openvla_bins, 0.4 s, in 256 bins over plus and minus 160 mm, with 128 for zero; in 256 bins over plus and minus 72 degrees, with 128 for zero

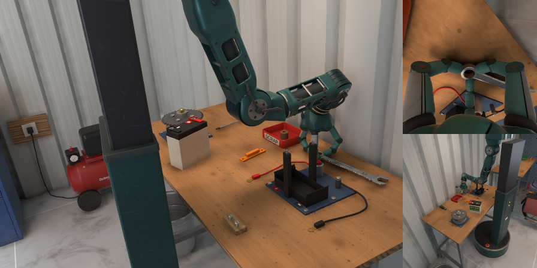R 355 70 1140, 16 94 32, 55 18 -82, 27, tips 0 -23 135, 18 10 137, -18 11 136. Base. Camera 573, -11 -90 -41

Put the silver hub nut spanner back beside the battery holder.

128 129 128 128 128 128 46 128 113 137 149 138 146 106 137 148 128 128 128
